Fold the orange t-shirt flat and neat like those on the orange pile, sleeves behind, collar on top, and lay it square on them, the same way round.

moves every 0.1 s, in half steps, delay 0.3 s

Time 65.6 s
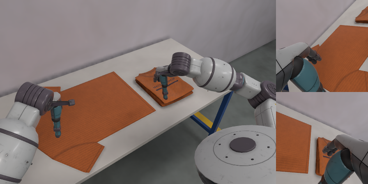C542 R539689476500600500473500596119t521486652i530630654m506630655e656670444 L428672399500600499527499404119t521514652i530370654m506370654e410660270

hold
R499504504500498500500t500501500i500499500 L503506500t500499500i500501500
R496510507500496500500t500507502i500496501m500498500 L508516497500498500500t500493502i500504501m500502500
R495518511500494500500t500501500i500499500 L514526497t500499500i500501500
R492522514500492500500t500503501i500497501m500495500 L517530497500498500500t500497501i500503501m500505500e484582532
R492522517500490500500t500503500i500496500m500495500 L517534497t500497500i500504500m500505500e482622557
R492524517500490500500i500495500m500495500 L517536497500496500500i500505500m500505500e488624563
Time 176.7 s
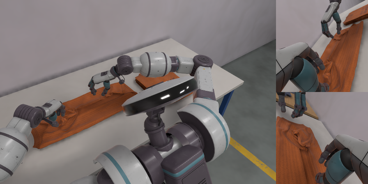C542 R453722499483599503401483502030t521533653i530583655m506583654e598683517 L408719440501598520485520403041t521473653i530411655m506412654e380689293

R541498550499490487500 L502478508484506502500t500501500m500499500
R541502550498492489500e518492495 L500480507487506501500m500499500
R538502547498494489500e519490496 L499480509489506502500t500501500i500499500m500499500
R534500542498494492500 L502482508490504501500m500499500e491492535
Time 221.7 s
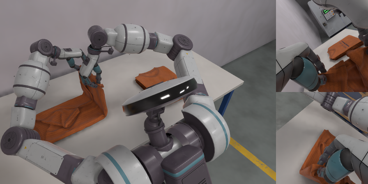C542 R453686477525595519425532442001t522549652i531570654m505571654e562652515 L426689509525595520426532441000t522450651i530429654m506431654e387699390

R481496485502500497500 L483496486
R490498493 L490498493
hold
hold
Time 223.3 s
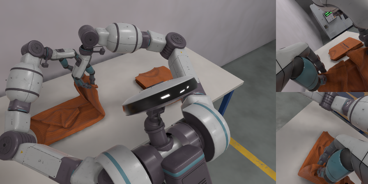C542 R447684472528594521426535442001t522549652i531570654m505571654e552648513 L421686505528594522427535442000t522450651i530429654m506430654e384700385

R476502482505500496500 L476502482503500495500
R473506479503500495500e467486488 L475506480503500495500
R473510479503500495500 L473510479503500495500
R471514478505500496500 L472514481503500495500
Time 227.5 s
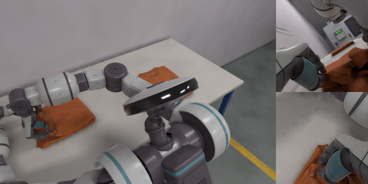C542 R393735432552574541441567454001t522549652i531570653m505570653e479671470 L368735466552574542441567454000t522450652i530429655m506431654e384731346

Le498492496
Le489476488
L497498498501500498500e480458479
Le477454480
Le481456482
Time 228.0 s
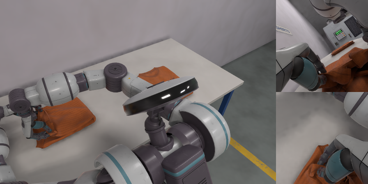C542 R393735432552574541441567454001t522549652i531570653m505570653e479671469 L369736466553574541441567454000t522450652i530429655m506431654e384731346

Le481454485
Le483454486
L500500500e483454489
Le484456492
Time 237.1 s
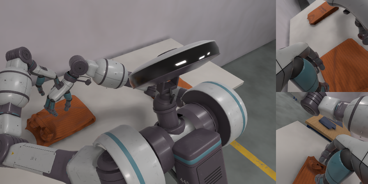C542 R414708447492600495423490437038t521529653i530587655m505587655e535702493 L387709480487598489424483438039t521472653i530412654m506412654e388686370

R555516544504500491500t500497500i500502500m500502500 L555520544504500498500i500499500m500499500
R551520539506500492500t500499500i500501500m500501500 L549520538504500498500t500502500i500499500m500498500
R545522533506498492500t500498500i500502500m500502500 L543520533502500497500i500499500
R538522530506498492500t500499500i500501500 L538520530502498497500t500502500i500498500
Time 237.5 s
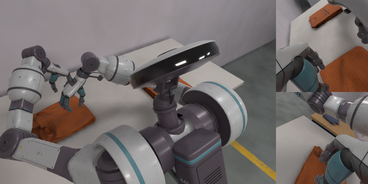C542 R427710457496600498423496437041t521528653i530589655m505589655e548702498 L399711490489599490423485438043t521473653i530410654m506410654e393689379

R531522526506500492500t500498500i500502500m500502500 L531524526m500499500
R524522521506500494500t500499500i500501500m500501500 L525524520504500498500t500502500m500499500
R522520517505500496500t500497500i500502500m500502500 L520522516t500502500i500499500m500498500
R517520514503500495500t500499500i500501500m500501500 L515520513502500497500t500502500i500499500
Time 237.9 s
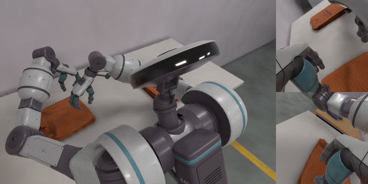C542 R438715466502600502423503436045t521526653i530591655m505591655e556701500 L410716499491599492424488437046t521475653i530409655m506408654e397692384

R513518509503500495500t500497500i500502500m500502500 L512518511i500498500
R509516508503500495500 L509516508m500499500e501504498
R506510506 L504510505
hold
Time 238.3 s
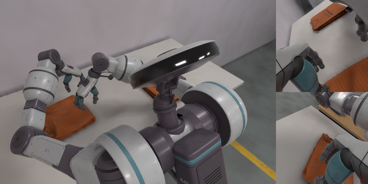C542 R443719470506600505423508436049t521523653i530593655m505593655e561702501 L415721502492599493423490437050t521477653i530407655m506407654e399695387

hold
hold
R500506500499500502500e506498502 L500508500
R500514500498500503500 L500516500500498500500
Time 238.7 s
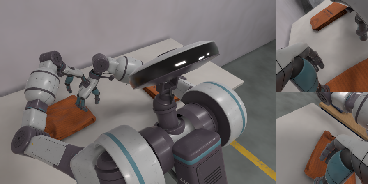C542 R444721471508599507423510437052t521522653i530594655m505594655e561702501 L416723503493600494423490436052t521477653i530406655m506406654e400696387

R502522501497500505500 L500522500
R500524500497500505500 L500524500
R501526503495500504500 L500526500
R501528503494500506500 L500530500502498501500
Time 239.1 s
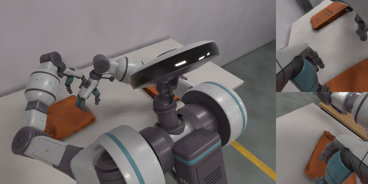C542 R444723471506600506423509436052t521522653i530594655m505594655e562702501 L416725503493600494424490436052t521478653i530406655m506406654e400696387

R501532503496500507500 L500530500
R502534501496500507500 L500532500
R501532503494500508500 L499530502
R501532503493500507500 L499532502499498502500
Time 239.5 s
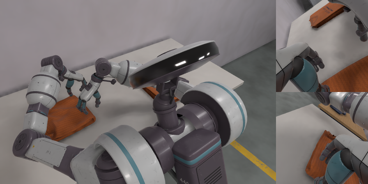C542 R444729471503600502423504436052t521522653i530594655m505594655e565706499 L416731503493600494425490435052t521478653i530406655m506406654e400699385

R501530503494500506500 L500532500
R501530503494500506500 L500530500
R499528502496500507500 L500528500
R500526500497500505500 L500524500500498500500
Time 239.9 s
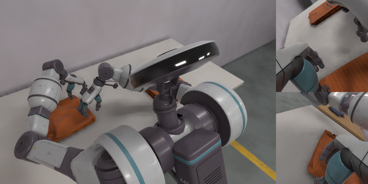C542 R444735471498600498423497436052t521522653i530594655m505594655e569711497 L416737503492599493425490435052t521478653i530406655m506406654e402702385

R500522500497500505500 L500522500
R501518503 L500518500
R502512501498500503500
R500504500 L500504500
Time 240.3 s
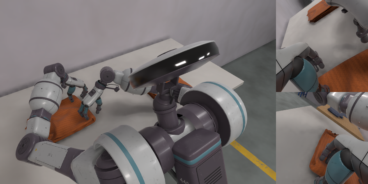C542 R444741472494600495423493436052t521522653i530594655m505594655e572715495 L416742503492599493426490434052t521478653i530406655m506406654e403704384

hold
hold
L500502500
R500504500i499500499 L500504500
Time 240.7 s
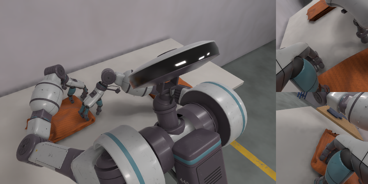C542 R444743472492600494424490436052t521522653i530594655m505594655e574716493 L416744503492599493426490434052t521478653i530406655m506406654e403705384

R500506500 L500506500
R500506500 L500506500
R500504500 L500506500
R500504500 L498506499t501501500
Rm501501500 L498506499
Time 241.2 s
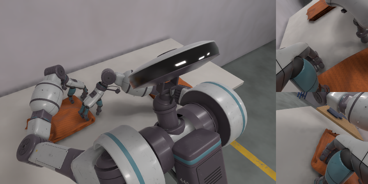C542 R444743472492600494424490436052t521522653i529594654m505594655e574717493 L416745503492599493426489434052t521477653i530406655m506406654e403705384

R497504501i501500501 L498506499
hold
R500504500 L500506500t500501501
R500504500
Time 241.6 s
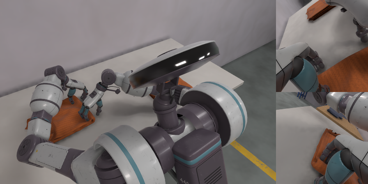C542 R444744472492600494424490436052t521522653i529594654m505594655e574717493 L415746503492599493426489434052t521478653i530406655m506406654e403706383

Li499500500
R500504500 Lt501501500
R500504500 Lt501502500
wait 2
Ri500500499 L497506501
Rm499501500
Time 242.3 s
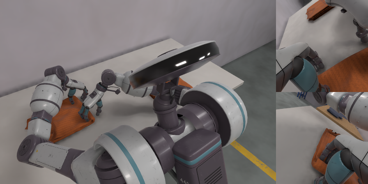C542 R444744472492599494423490436053t521522653i530594655m506594654e574717493 L416746503492599493426490434052t521479653i529406654m506406654e403706383

R500504500499500502500
R500506500t500501500m499500500 L498506499t500499500
R498506499t501507499i500497500m500498500 L497506498t500494499i500503500m500502500
R497506498t501513498i500492499m501496499 L495506497t500487498i500507499m500504499
R495506497t502521496i499487498m501493498 Lt501479496i500513498m500507498
R494504498t501518497i500488499m500493499 L495506497t501481497i500512498m500507499
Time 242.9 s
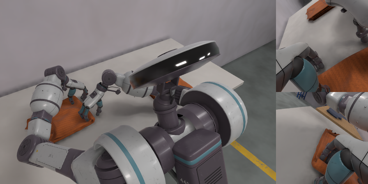C542 R444744472491599493423489437053t521522653i530595654m505594654e575718493 L416746503492599493426490434052t522478653i529406654m506406654e403706383

R497504498t501517496i500487498m500493499 Lt502480496i500512498m500508499
R498504499t501513497i500488498m500493500 L497506498t502484496i500511498m500508499
R497504498m500494500 Lt501489497
Rt500505500m500495500 L497504498t500494499m500505500
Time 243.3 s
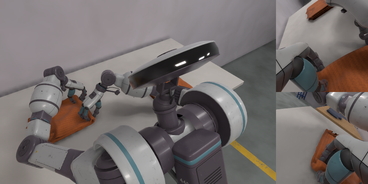C542 R443745471491599493424489436023t523542650i530583653m506587653e574718493 L414746502492599493426489434025t522461651i529418653m506413653e403706383

R496506499t500500501i500496500m500496500 L497506498t500499501i500502501
R496506499t499499501 L495506497t500500501
R497506498t499498501i500498500 L495506497t500501501
R497506498t499500501i500497500m500498501 L493508496m500502501
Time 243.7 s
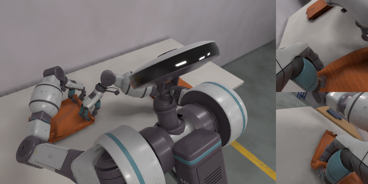C542 R442745470491599493424489437010t523549649i530577652m506580653e573718492 L414746502492599493426489434011t523453649i529424652m506420653e403706382

R497506498t499500500i500499500 L493508496t499502501i500502500
R495506497t500507498i500495499m500496500 L493508496t500498500i500505499m500503500
Rt500510497i500494498m500496499 L493506496t500495499i500507498m500504499
R494506498t501515495i500490497m500494498 L493508496t501487496i500511497m500506498
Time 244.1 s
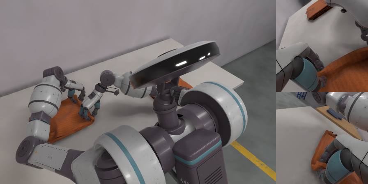C542 R442745470491599493424489436011t523545651i530575653m506578653e573718492 L414746502492599493426489434011t523454650i529423653m506421654e403706382

Rt501515495i500490497 L493508496t501487496i500511497m500506498
R495506497t501515495i500490497m500495499 L493506496t502485495i500512496m500506498
Ri499489497m500495499 Lt502484495i500513496m500506498
R495506497t501516495 L494508498t502484494m501506498
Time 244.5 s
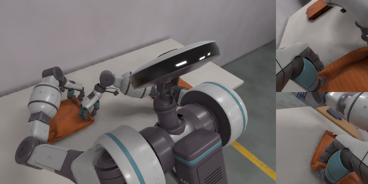C542 R441744469491599493424489436006t523548650i530573652m506575653e572718492 L413746501492599493426489434007t522452650i529425653m506424653e402706381

R495506497t501516494i500488496m501494498 L493508496i500513495
R495506497t501517494i500487496 Lt502484494i499514495m501507498
R495506497m501494498 L493506496
Rm500494498 L495508497
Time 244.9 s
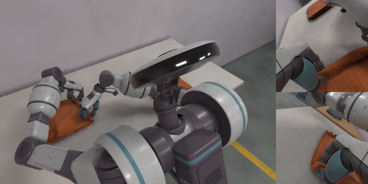C542 R440744469491599493424489437005t523548651i529573653m506574653e571718492 L412746500492599493426490434005t522451650i530426654m506425653e402706381

Rt501518493 Lt502483494i500515495
Ri500487495m500494498
L497506501m500507497
hold
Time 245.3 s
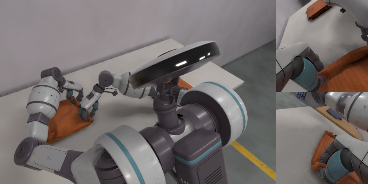C542 R440744468491599493423489437005t523548651i529573653m506573653e570718492 L412746500492599493426490434004t521451650i529426654m506426654e402706380

Rt501519493 L498508499
Rm500494498
hold
Ri499486495
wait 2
R495498497i500486495 L495498497
R493488496501500498500 L492490494
R490478493502500497500 L490480493501500498500
R490472493t501519493m501494498 L492474494502500497500
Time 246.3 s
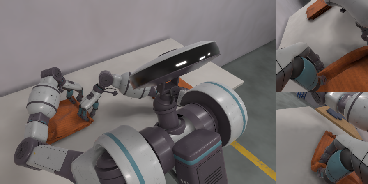C542 R440744468491599493424489437004t523548651i529573653m506572653e570718492 L412746500492599493426490434004t522451651i530427654m506426654e402706380

R491468492502500497500 L492468494502500497500t502482493
R493466493502500497500 L492466494502500497500
R492462494502500497500t501520492i500485495m500493497 L490462493
R490460493502498497500 L490460493502500497500
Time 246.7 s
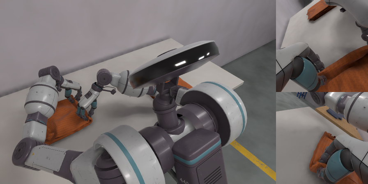C542 R438740467493600494423491436004t523548651i529573654m506572653e568716493 L410743499493600494426491434004t522451651i530427654m506426654e400705379

R490458493502498497500 L490458493502500497500
R491456492503498495500 L493456493502500497500
R491454492503500495500 L493454493502500497500
R493452493503500495500i500485494 L493452493502500497500
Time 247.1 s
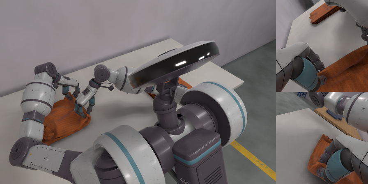C542 R437733466495600496423493436004t523548651i529573654m506571654e563713495 L408735498495600496426493434004t522451651i530427654m506426654e399703378

R492452494502500497500 L492452494502500497500
R492448494502500497500 L492448494502500497500
R492448494503498495500t501521492 L493446496502500497500
R493446496503498495500 L493446496503500495500e488476499
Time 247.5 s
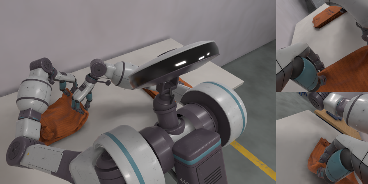C542 R435724465498600498424497436004t523548652i530572654m506571653e558708497 L407726496497600498425496433004t522451651i530427654m506426654e397700377

R493446496503500495500 L493446496
R495444497503500495500 L493444496502500497500
R496442495505500496500 L498444496503502495500
R497442498503500495500 L497444498
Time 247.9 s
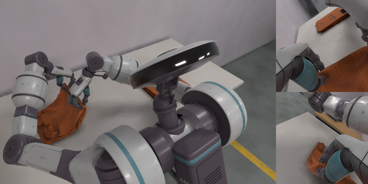C542 R433713464501600500424501435004t523548652i530572654m506571653e552702499 L406715495499600500425499433004t522451651i530427654m506426654e395696377

R497442498503498495500e475456512 L497442498502500497500i499515495
R497444498503498495500e476454510 L498442499503500495500
R498444499503500495500 L499444497
R498442499503500495500 L500440500502500497500m500508497
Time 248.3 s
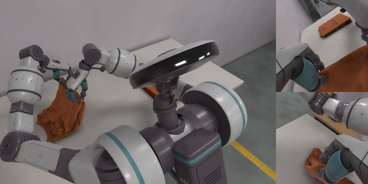C542 R433701463504600503424505435004t523548652i530572654m506571653e546694501 L404703495502600502425503434004t522451651i530427654m506426654e393691378

R500444500 L502444501502500497500
R500444500504500498500 L502446501502500497500
R503446499505498496500 L500446500502500497500
R501448498503498495500 L500448500502500497500t503481493
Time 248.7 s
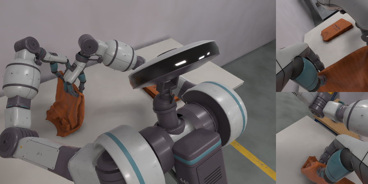C542 R432690463507600505425509435004t523548652i530572654m506571653e541685503 L404691495504600504425506434004t522451651i530427654m506426654e392687380

R502450501503500495500 L502450501502500497500
R501452503502500497500 L502452501504500498500
R503454502502500497500 L503454502504500498500i499516494
R503456502502500497500 L504456501502500497500
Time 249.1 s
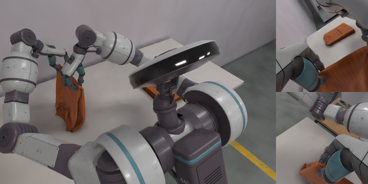C542 R433679463509599508426512434004t523548652i530572654m506571653e537678503 L405680495507600505425509434004t522451651i530427654m506427654e392682382

R503458502502500497500 L503458502m500508497e497476508
R502462501502498497500 L503462502502500497500i500516494e496476507
R502466501 L503466502
R502470501504500498500 L503470502
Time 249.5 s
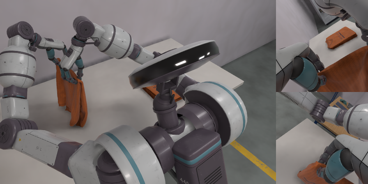C542 R433669464512599509426515435004t523548652i530572654m506571653e534671504 L405671495509599507426511434003t521451651i529427654m506427654e392678385

R502482501 L502482501
hold
hold
R500500500 L500500500
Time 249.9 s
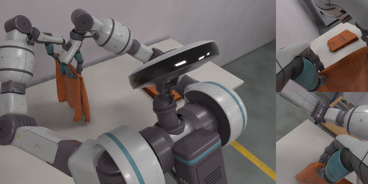C542 R434662464513599511426517435004t523548652i530572654m506571653e532666504 L406664496510599508426513434003t521451651i529427654m505427654e391674386

hold
hold
hold
hold
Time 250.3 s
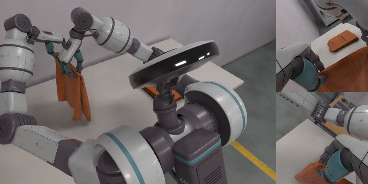C542 R434661464513598512426518435004t523548652i530572654m506571653e531665504 L406663496510599508426513434003t521451651i530427654m505427654e391673386

hold
R502500501 L499500502501500498500
R502498508500496500500 L498498503503496499500
R505498518501490498500e505490503 L494494508504492498500
R506496523501486498500e510482507 L492492509504488498500
R508494524502486497500e513472509 L491494510502486497500
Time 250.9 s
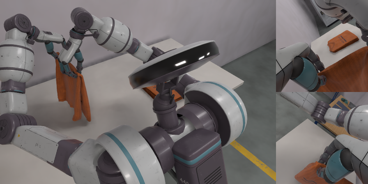C542 R434661464513598512426518435004t523548652i530572654m506571653e532665504 L406663496511599509426514434003t521451651i530427654m505427654e391674386

R507492529502486497500e515466510 L492494512502484497500
R506492531505484496500e512466508 L491492513504484498500
R506492533505482496500e512462508 L491492513504482498500
R508492534505480496500e512454508 L489492512503480499500
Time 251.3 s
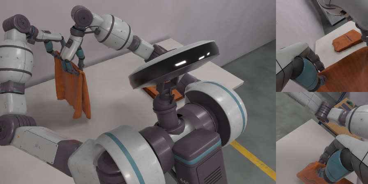C542 R435660469514598514433520428004t524548652i530572654m506571653e533662505 L404662498511599512432516428003t521451651i530427654m505427654e391674385

R508490539504480498500e508460506 L489492512504480498500
R508492539504480498500e511462505 L490492515504478498500
R506494541505478496500e509458504 L492494516504478498500
R507492543508478496500e506460502 L492494516504478498500
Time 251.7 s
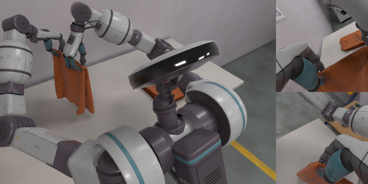C542 R437659476514597519444523421003t524548652i530572654m506571653e536654507 L402660501511598515443518420003t521451651i530427654m505427654e390674384

R508492546507476497500e504462501 L491492513504478498500
R506492548507476497500e509452501 L492492516506476499500
R507494551507476497500e512448501 L494492516506474499500
R507492551507476497500e508446498 L496494517506474499500
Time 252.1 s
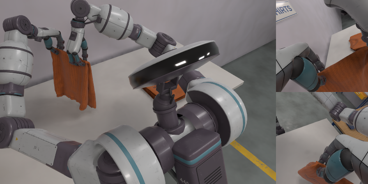C542 R438657485513596524457527414003t524548652i530572654m506571653e537646507 L400659505510598519456521413003t521451651i530427654m505427654e390675383

R506490552508474498500e509448497 L494490516506474499500
R504494551508474498500e503454495 L494494516506476499500e498504496
R503494553508474498500e499466494 L494492516506474499500e499506497
R503494553508474498500e499468494 L498494518506474499500
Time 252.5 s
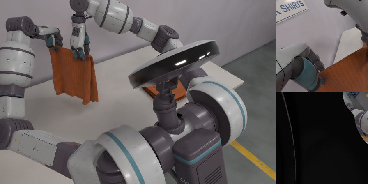C542 R439656496509595530473531409003t525548652i530572654m506570653e539636508 L399657508507597524472525407003t520451651i530428654m505427654e389675381

R503494553508474498500e500460493 L499494519506474499500e502502501
R502494554508476498500e503456492 L500494517506474499500e501504503
R502496554509476501500e503460492 L502496516504474501500
R502494554509474501500e500470493 L502496516506474502500
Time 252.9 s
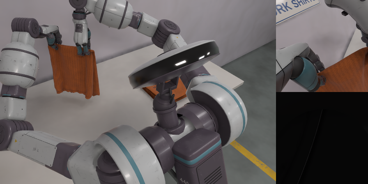C542 R440655507504593536491537407003t525548652i530572654m506570653e540628507 L398656512504596528490528404003t520451651i530428654m505427654e389676381

R502494554509474501500m500494498 L502494518506474502500
R500500553507474500500 L505500518504474501500
R498498554509476501500e494484494 L504496519504476501500
R497498551509476501500i499485495e497470491 L505498518506476502500
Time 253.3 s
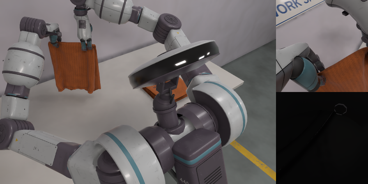C542 R440654519496591541507541409003t526548652i530572654m506570653e540620505 L398655515498595531508531405003t520451651i530428654m505427654e390676382

R498496549509476501500e497472491 L504498515505476503500
R498498549508478503500 L507498514503476502500
R496498548508478503500t499522491i500484494 L508496517503478502500
R496500548508478503500 L508500520503478502500
